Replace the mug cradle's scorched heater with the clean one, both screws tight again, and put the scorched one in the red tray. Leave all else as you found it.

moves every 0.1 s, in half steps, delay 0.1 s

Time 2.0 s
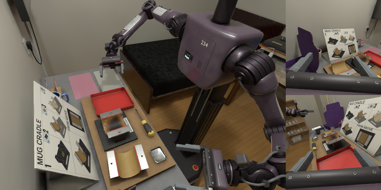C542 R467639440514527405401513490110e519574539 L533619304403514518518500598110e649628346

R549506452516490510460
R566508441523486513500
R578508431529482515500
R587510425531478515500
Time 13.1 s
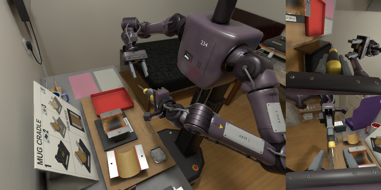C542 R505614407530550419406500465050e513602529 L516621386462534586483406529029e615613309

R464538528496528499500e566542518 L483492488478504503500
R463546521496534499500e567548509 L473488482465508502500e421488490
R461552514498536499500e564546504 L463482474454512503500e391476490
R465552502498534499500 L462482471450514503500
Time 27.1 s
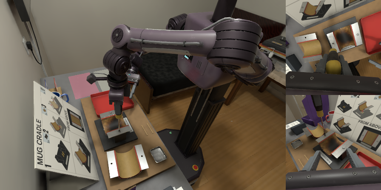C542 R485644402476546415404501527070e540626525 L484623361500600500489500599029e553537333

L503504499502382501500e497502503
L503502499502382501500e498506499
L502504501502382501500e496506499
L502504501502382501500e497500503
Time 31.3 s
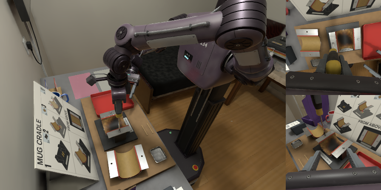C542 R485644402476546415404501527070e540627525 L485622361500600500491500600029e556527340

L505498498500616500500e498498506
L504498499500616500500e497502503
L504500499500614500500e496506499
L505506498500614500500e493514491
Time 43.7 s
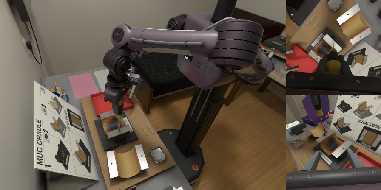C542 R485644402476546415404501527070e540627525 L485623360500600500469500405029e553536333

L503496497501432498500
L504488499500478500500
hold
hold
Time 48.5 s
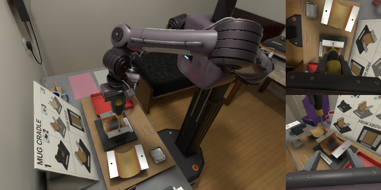C542 R485644402476546415404501527070e540627525 L484623360500600500417500444029e553536333

L505502498500382500500e497500503
L505502498500382500500e496504501
L504502499500390500500e496506499
L504494499500432500500
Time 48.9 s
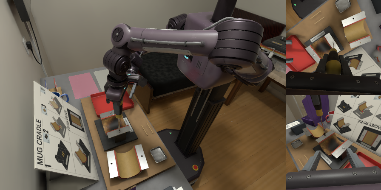C542 R485643402476546415404501527070e540627525 L485623360500600500491500400029e553536333

L504488499500484500500e503488510
L503488499500544500500e504476518
L503494499500592500500e503482516
L502498501500610500500
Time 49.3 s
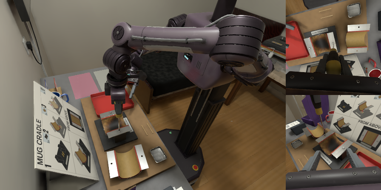C542 R485644402476546415404501527070e540627525 L485621360500600500505500400029e554534334

L503498499500614500500
L501498498499614502500e505476521
L502500501500614500500
L504504501500614500500e496494511
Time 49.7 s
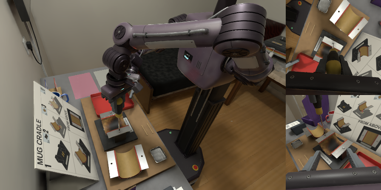C542 R485644402476546415404501527070e540627525 L484621360500600500427500431029e555529338

L502510501501598503500e493510495
L503510497500520500500e490522486
L503504497500438500500e489526483
L503502497500402500500
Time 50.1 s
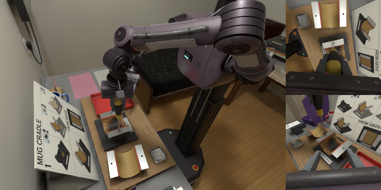C542 R485644402476546415404501527070e540626525 L484623360500600500402500482029e555530338

L505502498500394500500e492524487
L505502498500394500500
L505502498500394500500e491522488
L505502498500392500500e493518491
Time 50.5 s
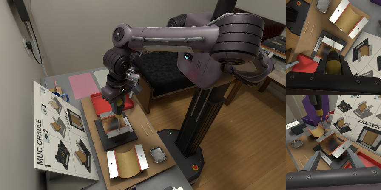C542 R485644402476546415404501527070e540627525 L484623360500600500442500419029e554535334

L505502498500394500500e496508499
L505502498500394500500
L504502499500402500500e493520491
L505502498500438500500
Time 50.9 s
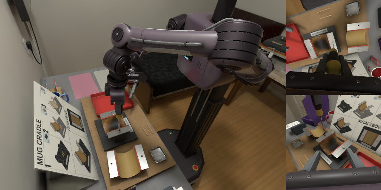C542 R485644402476546415404501527070e540627525 L485623360500600500518500402029e553537332

L505502498502478501500
hold
L503502499500498500500
hold
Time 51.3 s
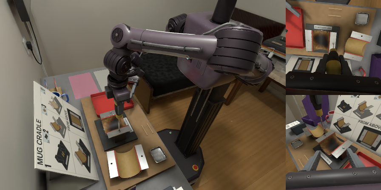C542 R485644402476546415404501527070e540626525 L485623360500600500544500410029e553539331

L502500501
L504482501e503480514
L501464504500502500500e506466524
L492462523500518500500e495472537
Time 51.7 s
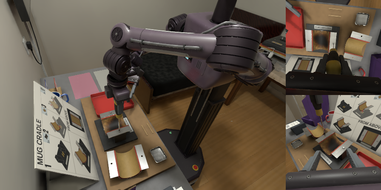C542 R485644402476546415404501527070e540627525 L485622360500600500544500410029e553537332

L484474545500538500500e480482550
L470486570500562500500e469488567
L460494586500582500500e461494584
L457498589499590502500
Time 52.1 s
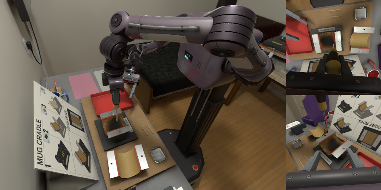C542 R485643402476546415404501527070e540627525 L480616370500600500517500401029e550532343

L463500584499592502500
L476506561502592501500
L488512534502590501500
L496508511501590503500
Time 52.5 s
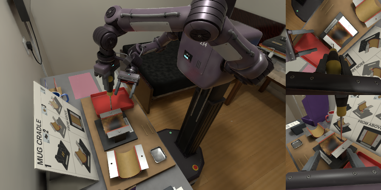C542 R485644403476546415404501527070e540626525 L471616388501600500448500414029e544532361

L502500501499592502500
L504498499500592500500
L504498499500590500500e501498509
L504498499500590500500e497504503
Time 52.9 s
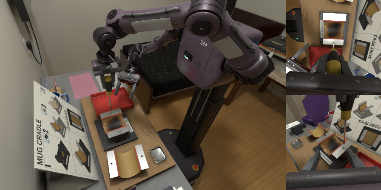C542 R485644402476546415404501527070e540627525 L470618389500600500405500468029e545529365

L503498499500592500500e497504503
L503498499500592500500e497506503
L503500499502590501500
L504498499500592500500e499502504
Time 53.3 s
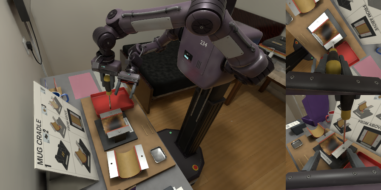C542 R485644402476546415404501527070e540627525 L470618389500600500407500537029e545529365

L504496499499592502500e497504501
L503498499499592502500e497504501
L503500497500592500500e497504503
L504498499500592500500e497504503
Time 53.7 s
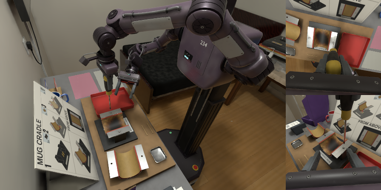C542 R485644402476546415404501527070e540627525 L470618389500600500454500589029e545529365

L504498499500588500500e497504503
L504498499500570500500
L503498499502548501500
L503498499500526500500
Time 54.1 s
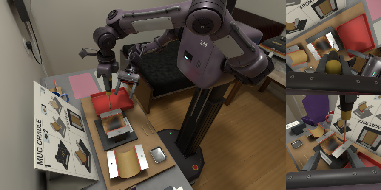C542 R485644402476546415404501527070e540626525 L470618389500600500516500599029e545529366

L503498497500508500500
hold
hold
L504502499500542500500e492512497
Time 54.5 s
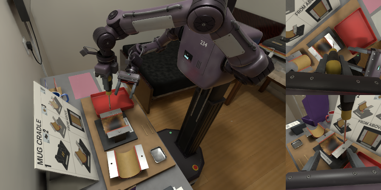C542 R485644402476546415404501527070e540626525 L470618389500600500527500596029e546528366

L506504500500586500500e491514497
L505506498500600500500e494510498
L505506498500600500500e494508500
L505508498500598500500e494508500
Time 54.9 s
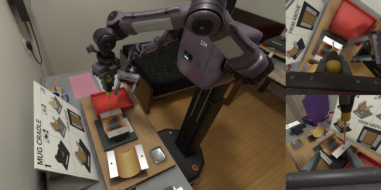C542 R485644402476546415404501527070e540627525 L471619389500600500572500570029e545529365

L504508499500600500500e496508501
L504506499500600500500e496508501
L504506499500600500500e496506501
L503506497500600500500
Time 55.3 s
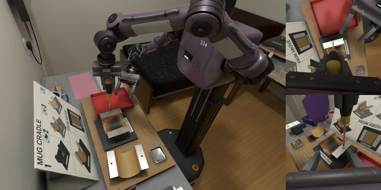C542 R485644402476546415404501527070e540627525 L471621389500600500600500500029e544530364

L503506497500594500500
L504510499500558500500
L504514499502512501500
L503508499502454501500
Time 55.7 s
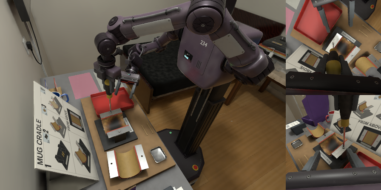C542 R485644402476546415404501527070e540626525 L471623389500600500581500441029e545529366

L503504499500410500500
L503504499500392500500
L503504499500386500500
L503504499502386501500
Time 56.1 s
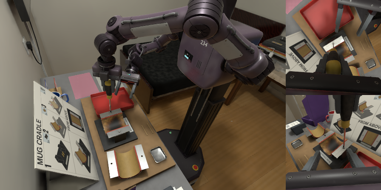C542 R485644402476546415404501527070e540626525 L471624389500600500600500491029e543532363

L505504498502386501500
L505502498500386500500
L504502499500388500500
L503502499500388500500e492518497
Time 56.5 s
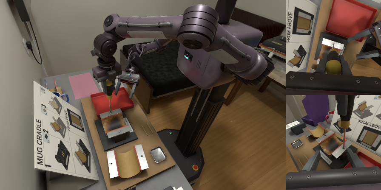C542 R485644402476546415404501527070e540626525 L471624389500600500571500570029e540538359

L503502497500388500500e497508503
L504502499500388500500e497506503
L504502499500386500500e497506503
L504502499500386500500e498504506
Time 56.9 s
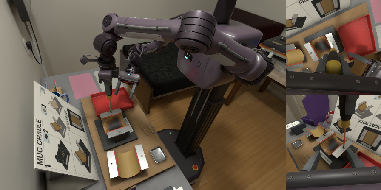C542 R485644402476546415404501527070e540626525 L471624389500600500493500600029e539540358

L504502499500388500500e498502506
L504502499501388498500e498502506
L504502499501388498500e498504506
L504502499500388500500e497508503
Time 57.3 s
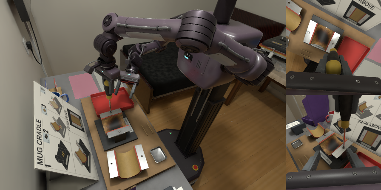C542 R485643402476546415404501527070e540626525 L471624389500600500420500560029e539540358

L504502499500388500500e497506503
L504502499503386499500e498502506
L504502499503388499500e497506503
L504502501500390500500e495508502
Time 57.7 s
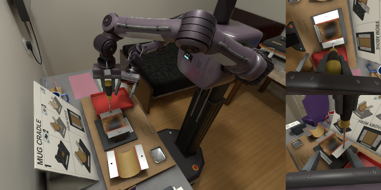C542 R485644402476546415404501527070e540627525 L471624389500600500402500478029e539540358

L504502501500388500500e496504505
L504502499502388501500e497502503
L504500499502396501500
L503494499502436501500
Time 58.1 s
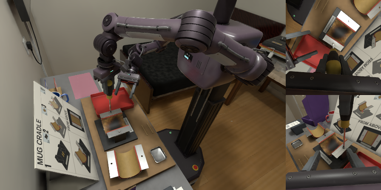C542 R485644402476546415404501527070e540627525 L471624389500600499452499412029e539540359

L503488499503486499500
L504488499502546501500
L504494499499594502500
L504496499499612502500
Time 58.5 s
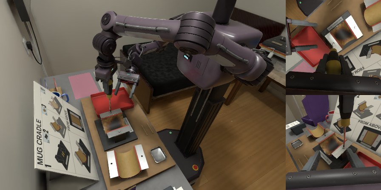C542 R485644402476546415404501527070e540627525 L470623389500600500463500407029e539540358

L504498499500614500500
L503498499500614500500e510474525
L503498499500614500500
L505498498499616502500
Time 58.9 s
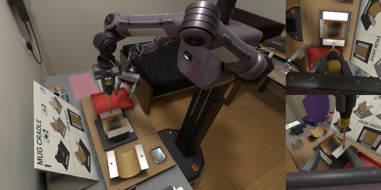C542 R485644402476546415404501527070e540626525 L470622389500600500405500469029e542535361

L504498499499616502500e505492510
L504496499500616500500e498502506
L503498499500614500500e497504503
L503498497500614500500e497504503
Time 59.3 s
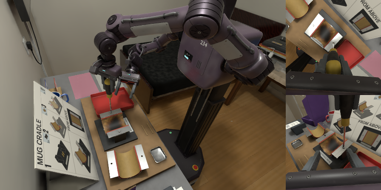C542 R485644402476546415404501527070e540627525 L471622389500600500416500554029e543532364

L503498499500614500500e499504504
L503498499502616501500e499502504
L504498499500616500500e499502504
L504498499500616500500e499502504
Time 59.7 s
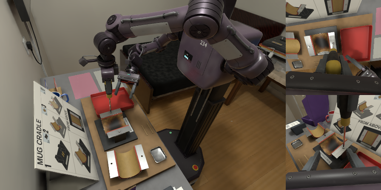C542 R485644402476546415404501527070e540627525 L471622389500600500489500599029e543531364

L503498499500616500500e497504503
L503498499502616501500e497504501
L504498499502616501500e497504501
L505498498500614500500e499504504
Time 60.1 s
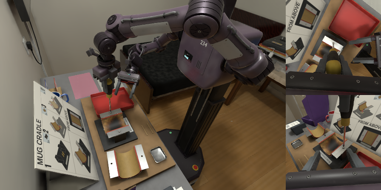C542 R485644402476546415404501527070e540627525 L471622389500600500571500571029e544531364

L504500499500614500500e496504505
L503506499500616500500e493510502
L503512499500608500500
L503508499500566500500e498504506
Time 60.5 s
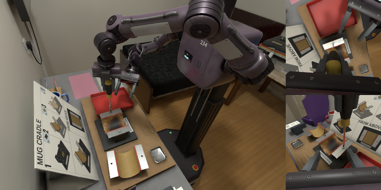C542 R485643402476546415404501527070e540626525 L471623389500600500599500490029e543532364

L504502499499522502500
hold
L503502499500500500500
L503502499
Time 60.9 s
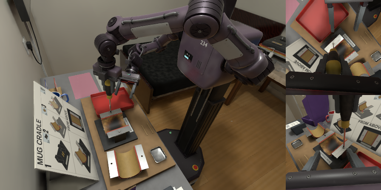C542 R485644402476546415404501527070e540627525 L471624389500600500592500461029e543531364

hold
L504502499500490500500
L504502499500450500500
L504502499500406500500
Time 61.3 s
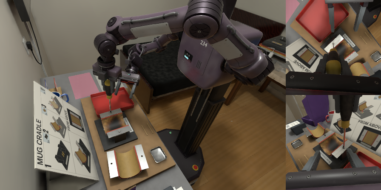C542 R485644402476546415404501527070e540627525 L471624389500600500593500463029e543532364

L503502497502386501500
L503502497502382501500
L503502497500382500500
L504502499500382500500
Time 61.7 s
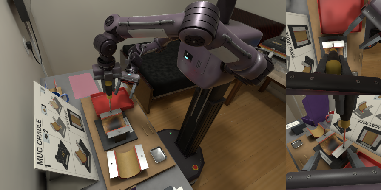C542 R485644402476546415404501527070e540627525 L471624389500600500592500540029e541537360

L505502498500382500500e492518493
L505502498500382500500e497506501
L504502499500382500500e498504506
L504502499500382500500e495504507
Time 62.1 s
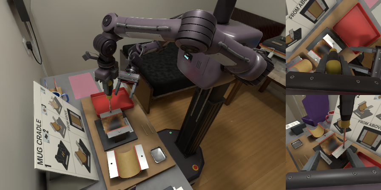C542 R485644402476546415404501527070e540627525 L471624389500600500527500596029e539540358

L504502499500382500500e496504505
L504502499500382500500e495504507
L504502499501382498500e495508507
L504502499501382498500e494510504
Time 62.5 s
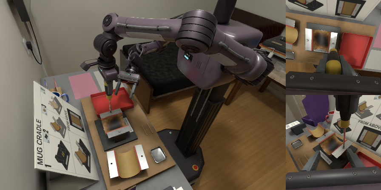C542 R485644402476546415404501527070e540627525 L471624389500600500442500581029e539540358

L504502499500384500500e496504505
L506502500500384500500e498502506
L504502499500382500500e498502506
L504502499500382500500e496504505
